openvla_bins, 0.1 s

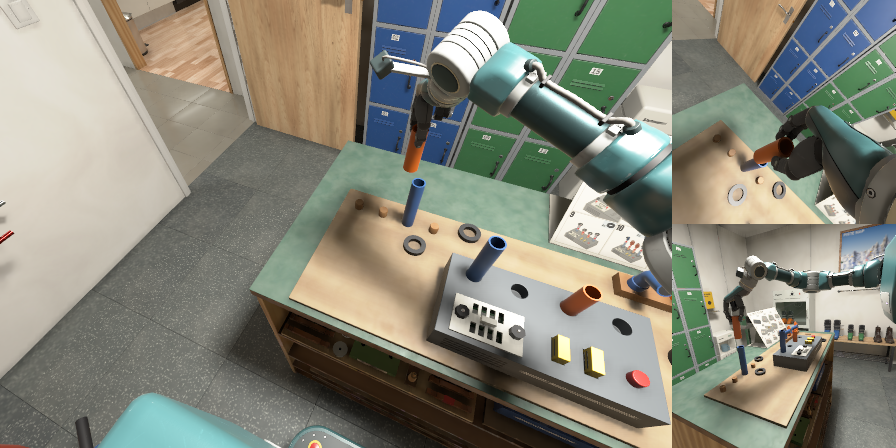R 161 -175 591, 1 59 81, 15 -80 58, 24, tips 15 26 125, 24 65 126, 6 66 126, -10 42 56, -22 41 51. Base. Camera 663, 0 -61 -79

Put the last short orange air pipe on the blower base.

141 137 115 131 128 128 24 128 128 128 128 128 128 128 128 128 128 128 128 128 128 128 128 128 128
